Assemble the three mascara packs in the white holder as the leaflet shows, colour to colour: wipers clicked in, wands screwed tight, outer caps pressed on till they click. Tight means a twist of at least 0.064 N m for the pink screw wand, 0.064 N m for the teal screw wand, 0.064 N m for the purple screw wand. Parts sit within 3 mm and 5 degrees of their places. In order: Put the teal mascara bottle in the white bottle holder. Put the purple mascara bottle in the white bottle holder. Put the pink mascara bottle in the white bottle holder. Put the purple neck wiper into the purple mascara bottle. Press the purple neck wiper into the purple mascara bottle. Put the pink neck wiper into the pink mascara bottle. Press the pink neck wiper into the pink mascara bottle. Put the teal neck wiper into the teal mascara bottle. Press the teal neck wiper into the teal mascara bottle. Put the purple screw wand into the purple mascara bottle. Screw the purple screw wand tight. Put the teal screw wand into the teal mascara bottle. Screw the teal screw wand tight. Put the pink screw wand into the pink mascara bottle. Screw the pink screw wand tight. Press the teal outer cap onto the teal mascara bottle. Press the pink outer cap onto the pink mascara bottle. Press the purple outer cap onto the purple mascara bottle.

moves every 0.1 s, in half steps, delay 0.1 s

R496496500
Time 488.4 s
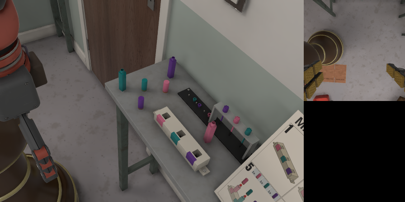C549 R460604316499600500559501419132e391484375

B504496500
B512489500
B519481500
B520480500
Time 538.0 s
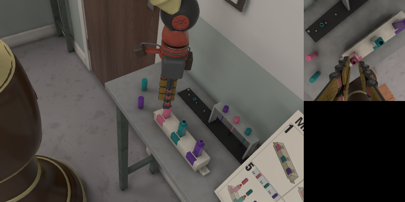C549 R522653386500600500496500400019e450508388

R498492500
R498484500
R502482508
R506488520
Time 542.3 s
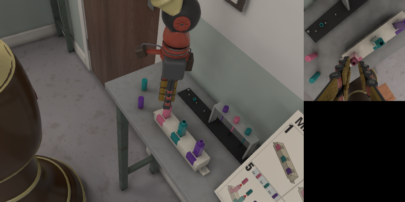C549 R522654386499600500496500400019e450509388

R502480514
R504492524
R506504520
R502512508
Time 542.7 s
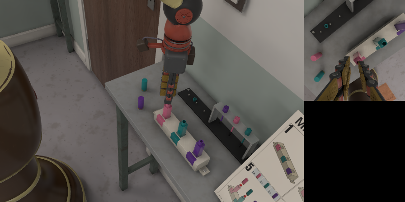C549 R524651389500600500496500400019e450508389

R496514500
R492512498
R490518500
R490524502
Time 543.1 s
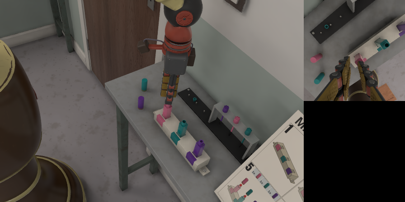C549 R524653389500600500496500400018e451509390

R490524502
R490520502
R494504504
R496488506
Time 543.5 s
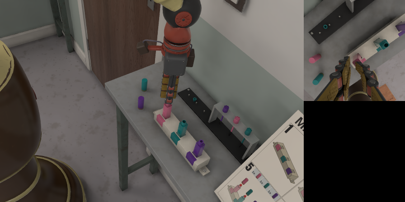C549 R524654389500600499496499400018e451509390

R496486504
R496488500
hold
hold
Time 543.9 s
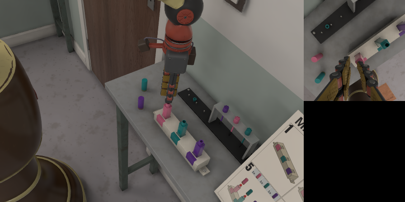C549 R524652390499600500496500400018e450508390

hold
hold
hold
R502484506500488498500
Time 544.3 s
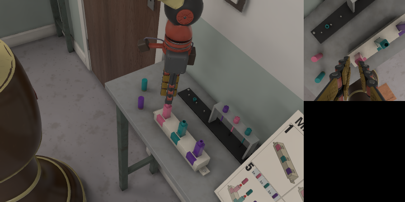C549 R524652389499600500496500400019e450508390

R510476512500474498500
R524478522500466498500
R534492530500464500500
R542502534500462498500
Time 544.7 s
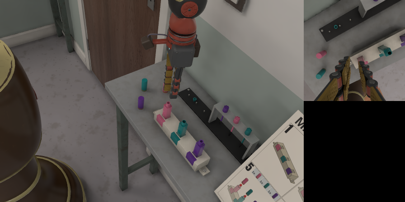C549 R527649393500600500515500401019e450508391

R540508534500462498500
R536512530500462498500
R534516528500462498500
R532524530500460496500
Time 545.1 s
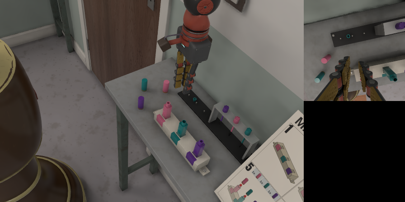C549 R536652399501600500541500409019e456513394

R532528530500460496500
R534528528502462498500
R534528528502462498500
R530530526500462498500
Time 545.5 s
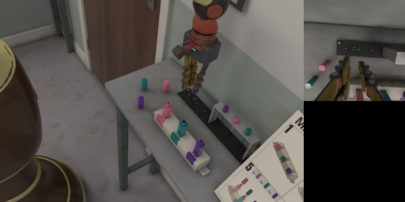C549 R544658405501600501565500424019e462519397

R524534522500464496500
R516536516500478496500
R508538510
R502522504
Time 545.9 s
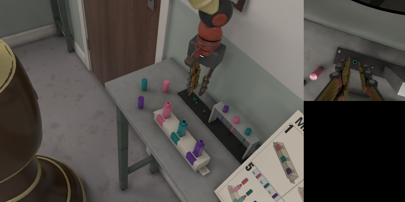C549 R549666410502600501579499439019e468527400

R498506500
hold
hold
R498510500
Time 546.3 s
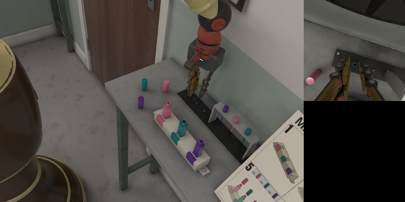C549 R549668410503600501579499439019e470529400

R500524500
R498528500
R500518500
R498508500
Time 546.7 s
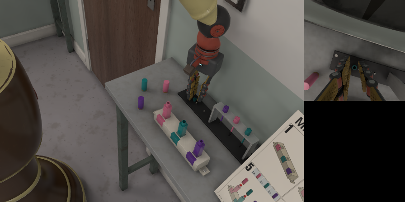C549 R550673410503600501579499439019e471532400

R496500500
hold
R498496500500500500490
R498496500
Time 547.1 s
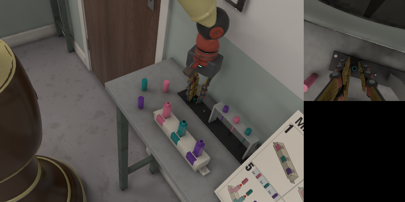C549 R550674410503600501579499439019e472533400

hold
hold
hold
hold
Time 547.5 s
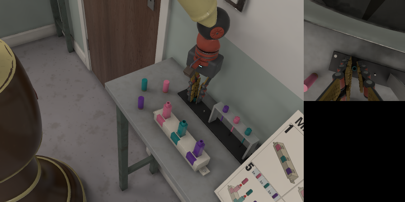C549 R550674410503600501579499439011e472533400

hold
R496496500500500500497
hold
hold
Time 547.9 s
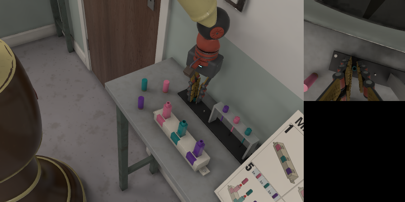C549 R550674410502600501579499439010e472533400

hold
R498476500500504500500
R494452494500508500500
R486432468500514498500
R474428440500518500500
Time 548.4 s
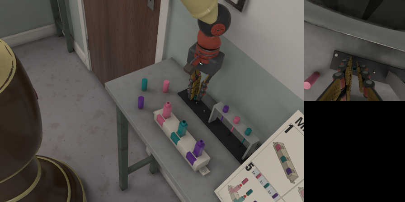C549 R550670409502600501578499437010e470530400

R469430420500520500500
R467434414500522500500
R465436412500522502500
R465438412500520502500
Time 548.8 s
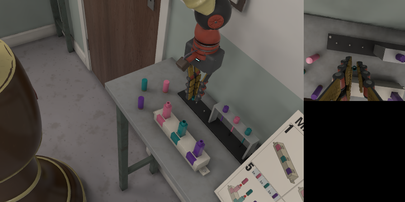C549 R544656394504600501568498427010e462518392

R465452408498520502500
R465470410498520502500
R475498436498514502500
R486518466
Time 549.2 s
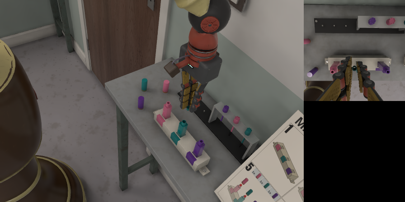C549 R537647375503600501556499417010e454511383

R494520490498502500500
hold
R496494502500500500500
hold
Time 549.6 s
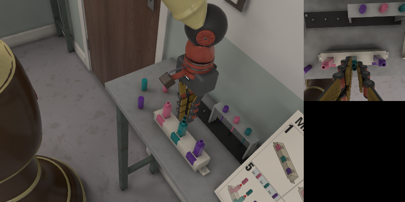C549 R535650371503600500554499416010e455512381

hold
R498502500
R498506500
R498508502
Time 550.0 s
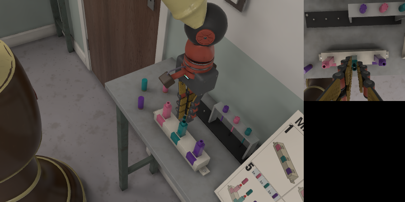C549 R535650371503600501554499416010e455512381

R498508502
R496508500
R496506500
hold
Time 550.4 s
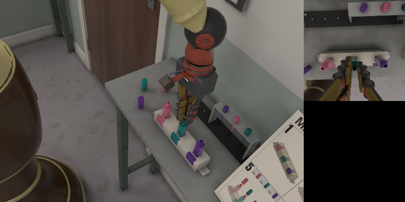C549 R535653371503600501554499416010e456513381

hold
hold
R498496500500500500508
hold
hold
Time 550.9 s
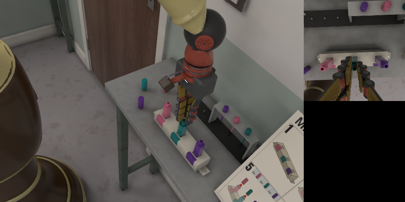C549 R535653371503600501554499416010e456514381

hold
hold
hold
R496492500
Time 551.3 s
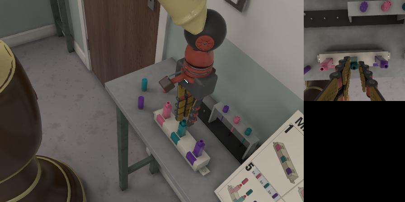C549 R535653371502600501554499416019e456514381

R498484500498500504500
R494482506498500506500
R484490516
R478500516
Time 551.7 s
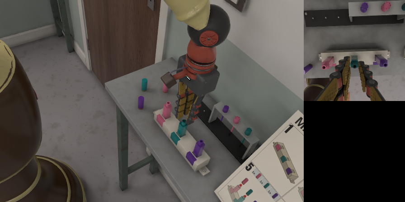C549 R535651372500600500554500416019e456513381

R484508510
R492514502
R496518500
R494516500
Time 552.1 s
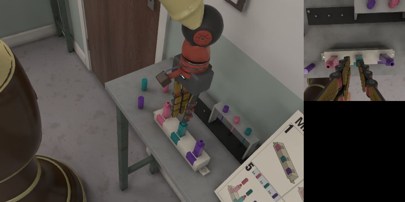C549 R533653373500600499554499416018e456513382

hold
R492508502
R496494502
R502488498
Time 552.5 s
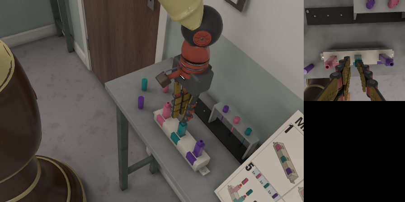C549 R533653373500600499554499416018e456513382

R514488488
R514494484
R506504490
R498508498
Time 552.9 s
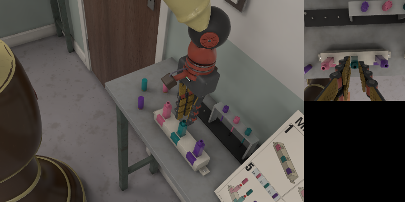C549 R535653371500600500554500416019e457514381

hold
hold
R498496500500500498492
hold
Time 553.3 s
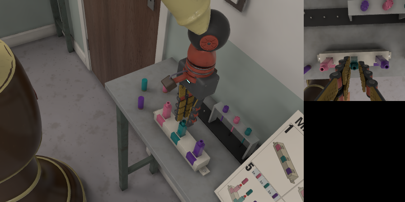C549 R535654371500600500554500416019e457515381

hold
hold
hold
hold
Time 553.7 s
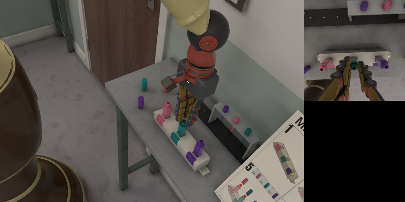C549 R535654371500600500554500416013e457515381

hold
R498492500
R498488500
hold
hold
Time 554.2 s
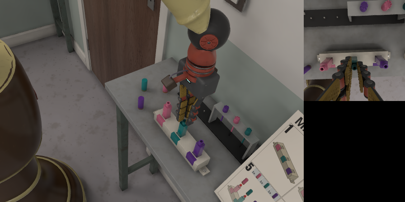C549 R536653371500600500554500416012e457514381

hold
R496500500
R496502500500500500507
R496502500
hold
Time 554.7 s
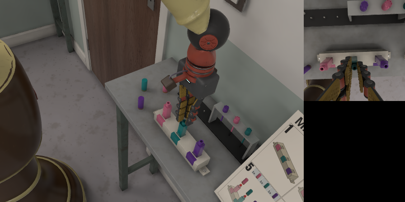C549 R535653371500600500554500416012e457514381

hold
hold
hold
hold
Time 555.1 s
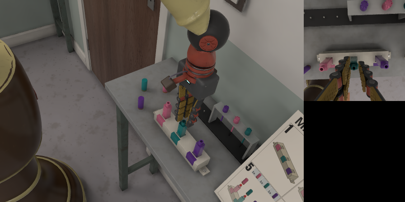C549 R535654371500600500554500416019e457515381

hold
R498478502
R506460504500500500515
R536456516
R566466529
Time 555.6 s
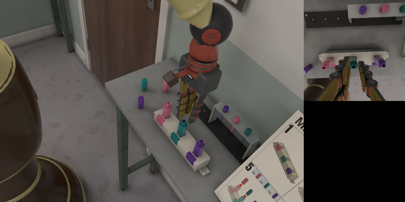C549 R537649372500600500554500416019e456513381

R588472537
R592474537
R586476535
R574482533
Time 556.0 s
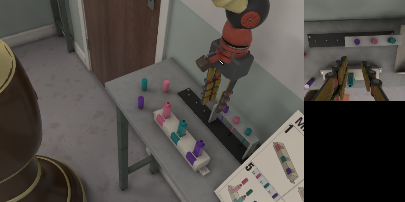C549 R555644379499600500554500416034e464519384

R548502522
R522520510
R504520504
hold
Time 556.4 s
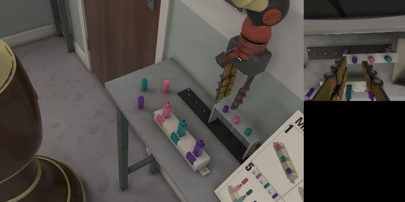C549 R565646382499600500554500416034e471527387

hold
R496496500
R498500500
R498512498
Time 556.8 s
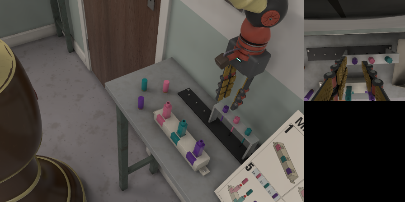C549 R565646383500600500554500416034e472527387

R498526498500500500493
R496534498
R496532500
R496516500
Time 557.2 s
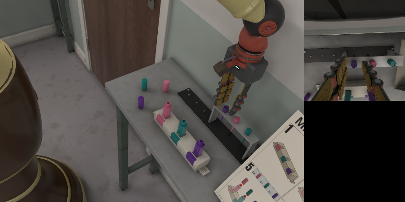C549 R565652382500600500554500416034e473530386

hold
hold
R496496500500500500483
hold
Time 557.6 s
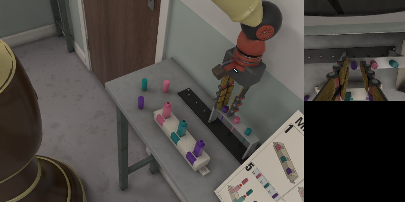C549 R565654382500600500554500416026e474531386

hold
hold
hold
hold
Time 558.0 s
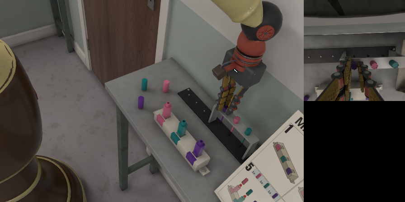C549 R565654382500600500554500416014e474531386

R498496502500500500495
hold
hold
R496496500
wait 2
